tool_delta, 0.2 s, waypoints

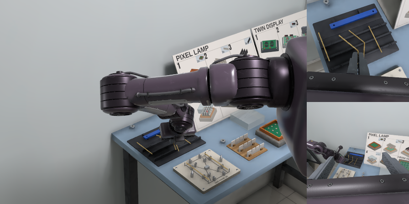R 427 528 1250, -81 37 46, 50 2 87, 110. L 65 933 1300, -10 82 57, 98 -1 18, 2. Base. Camera 991, 0 51 86, 100 0 0

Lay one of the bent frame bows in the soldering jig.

R500500499 L472524471500500500498 B500500500
